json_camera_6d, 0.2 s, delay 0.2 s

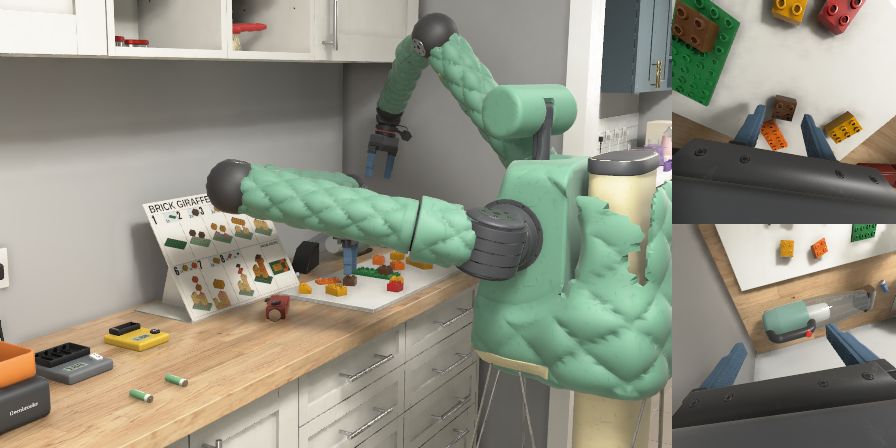R 132 -155 2642, -17 98 12, -52 1 -86, 110. L 38 116 2255, -1 98 18, -23 17 -96, 50. Camera 576, 0 -98 -18
{"right": {"position": [0.132, -0.155, 2.642], "rotation": [0.839, 0.208, -0.503, -0.517, 0.015, -0.856], "gripper": 0.110}, "left": {"position": [0.038, 0.116, 2.255], "rotation": [0.973, 0.049, -0.226, -0.232, 0.175, -0.957], "gripper": 0.050}}

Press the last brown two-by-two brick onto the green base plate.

{"right": {"position": [0.132, -0.155, 2.641], "rotation": [0.839, 0.209, -0.503, -0.517, 0.013, -0.856], "gripper": 0.110}, "left": {"position": [0.038, 0.137, 2.259], "rotation": [0.973, 0.049, -0.227, -0.232, 0.175, -0.957], "gripper": 0.050}}
